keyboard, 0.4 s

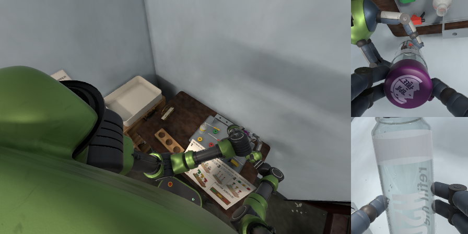R 450 752 311, -9 -27 96, 76 -64 -11, 49, tips 0 -33 145, 12 33 146, -12 33 146. L 376 671 291, 67 71 23, -44 12 89, 43, tips 0 30 145, 12 -30 146, -12 -30 146. Base. Camera 1043, 0 86 52, 100 0 0

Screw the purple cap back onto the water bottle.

R> x15 L> d1 w1 i28 e31 j11 x15
